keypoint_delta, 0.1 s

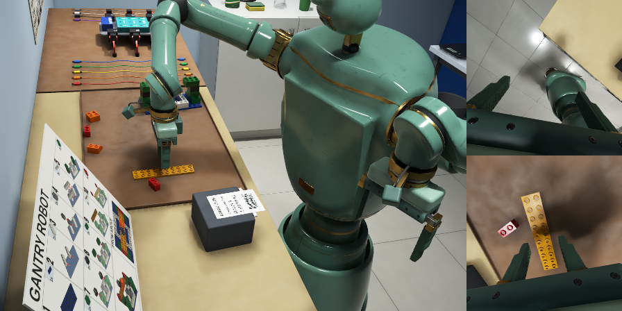R -118 691 965, 0 100 -1, -30 1 96, 48. L 313 525 565, 0 100 0, -65 0 76, 110. Base. Camera 1563, 5 57 82, 100 -9 0

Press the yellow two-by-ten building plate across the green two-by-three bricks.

R500500500500500499500501499 L500500501 B500500500
